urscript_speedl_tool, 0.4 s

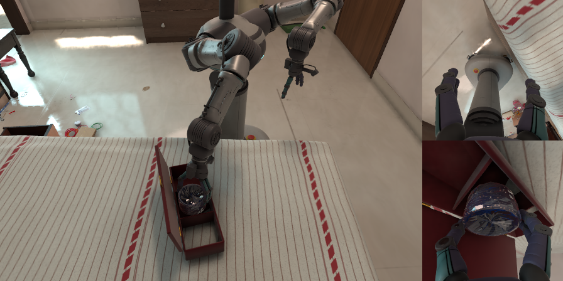R -60 612 436, -20 91 -35, 87 1 -49, 65, tips 0 -39 97, 8 37 97, -8 36 97. L 254 547 807, 0 100 0, -68 0 -74, 83, tips 0 50 96, 8 -49 97, -8 -49 97. Camera 688, -1 69 72, 100 2 0

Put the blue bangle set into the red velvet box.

speedl(in_tool([0.024, -0.002, 0.061, 0.00, 0.00, 0.00]), a=5) # right
rq_move(102) # right
set_thumb([0.000, 0.000, 0.000]) # right
set_index([0.000, 0.000, 0.000]) # right
set_middle([0.000, 0.000, 0.000]) # right
speedl(in_tool([0.000, 0.000, 0.000, 0.00, 0.00, 0.00]), a=5) # left
rq_move(0) # left
set_thumb([0.000, 0.000, 0.000]) # left
set_index([0.000, 0.000, 0.000]) # left
set_middle([0.000, 0.000, 0.000]) # left
